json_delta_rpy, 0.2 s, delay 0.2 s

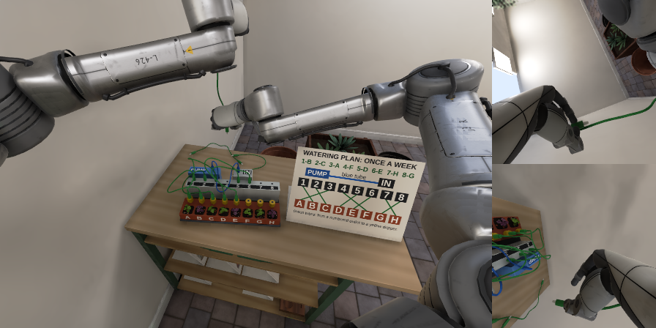R 734 -158 337, 71 -16 -68, 23 97 1, 16, tips 15 28 134, 16 74 136, 7 47 80, -11 44 71. L 756 -165 608, 91 22 -36, -24 97 -3, 0, tips 18 -39 121, 20 -61 124, 7 -49 67, -11 -47 60. Base. Head -19 42. Camera 136 -29 716, 70 -24 -67, -32 -95 0

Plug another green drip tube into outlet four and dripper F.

{"right": {"position": {"x": 16.5, "y": -5.1, "z": -8.7}, "rotation": {"roll": -0.4, "pitch": -0.3, "yaw": 0.2}, "grip": 0.15}}
